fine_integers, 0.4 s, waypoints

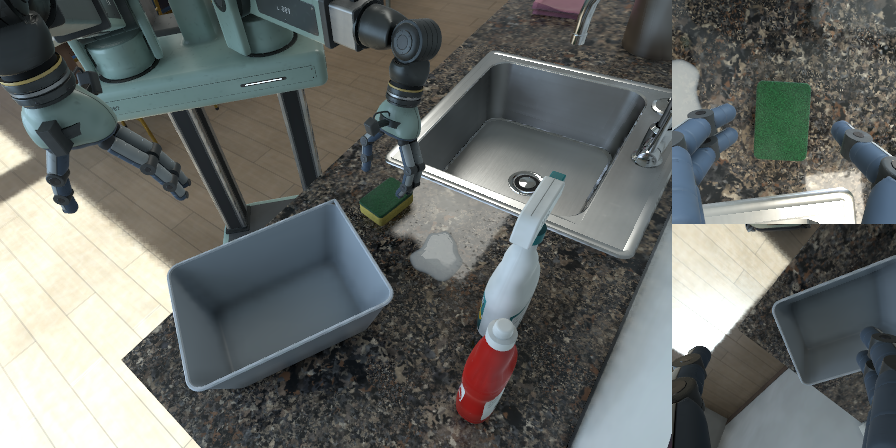R 644 16 295, 0 0 -100, 0 100 0, 126, tips 0 -75 146, 12 74 147, -12 74 147. L 471 376 82, 20 -28 -94, -81 -58 0, 83, tips 0 51 145, 12 -50 147, -12 -50 147. Camera 1052 296 639, -66 -4 -75, 10 99 -13
64440,1604,29531,15,31398,16,12610,0,-7487,14559,1152,7361,14675,-1152,7361,14675,47112,37595,8237,26207,-13477,4609,8343,0,5101,14529,1152,-4952,14671,-1151,-4952,14671

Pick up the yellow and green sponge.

64464,1631,29513,11,31396,20,12610,0,-7487,14559,1152,7361,14675,-1151,7360,14675,47223,37643,4905,26262,-13420,4587,7440,0,4362,14530,1152,-4425,14670,-1152,-4425,14670
